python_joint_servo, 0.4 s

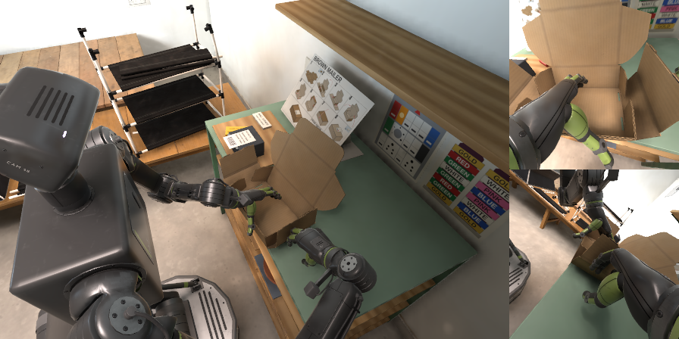R joints 44 34 -38 85 100 -83 -66, 461 -112 856, -5 29 -96, -14 95 29, 46, tips 15 16 124, 24 77 126, 6 77 125, -9 41 66, -22 39 60. L joints 17 16 -45 127 -11 -94 87, 430 42 838, 29 -42 -86, -85 -53 -3, 96, tips 15 35 107, 21 -129 108, 3 -130 109, -12 -130 105, -31 -125 84. Torso joints 376. Base. Camera 206 -403 1611, 26 62 -74, 92 -39 -1
right.servo_j([0.767, 0.591, -0.655, 1.489, 1.743, -1.457, -1.151])
right.gripper.move(0.046)
right.move_thumb(0.015, 0.016, 0.124)
right.move_index(0.024, 0.077, 0.126)
right.move_middle(0.006, 0.077, 0.125)
right.move_ring(-0.009, 0.041, 0.066)
right.move_little(-0.022, 0.039, 0.060)
left.servo_j([0.291, 0.272, -0.785, 2.222, -0.194, -1.638, 1.523])
left.gripper.move(0.096)
left.move_thumb(0.015, 0.035, 0.107)
left.move_index(0.021, -0.129, 0.108)
left.move_middle(0.003, -0.130, 0.109)
left.move_ring(-0.012, -0.130, 0.105)
left.move_little(-0.031, -0.125, 0.084)
torso.move(0.376)
base.move(0.000, 0.000, 0.000)

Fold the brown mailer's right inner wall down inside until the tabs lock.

right.servo_j([0.881, 0.567, -0.808, 1.566, 1.513, -1.512, -0.962])
right.gripper.move(0.036)
right.move_thumb(0.016, 0.025, 0.123)
right.move_index(0.023, 0.072, 0.125)
right.move_middle(0.006, 0.073, 0.124)
right.move_ring(-0.009, 0.041, 0.064)
right.move_little(-0.021, 0.039, 0.058)
left.move_index(0.021, -0.129, 0.107)
left.move_middle(0.004, -0.130, 0.109)
left.move_little(-0.030, -0.125, 0.083)
